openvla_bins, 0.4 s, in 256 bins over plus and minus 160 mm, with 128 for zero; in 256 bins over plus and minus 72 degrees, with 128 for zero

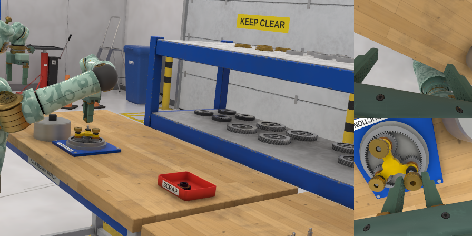R -352 1 2026, -9 98 20, -53 -21 82, 28. L -709 -168 2269, -9 98 19, 76 20 -62, 110. Base. Camera 537, 9 -98 -19

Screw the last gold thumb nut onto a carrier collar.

129 129 126 129 116 126 0 128 128 128 128 128 128 255 128 128 128
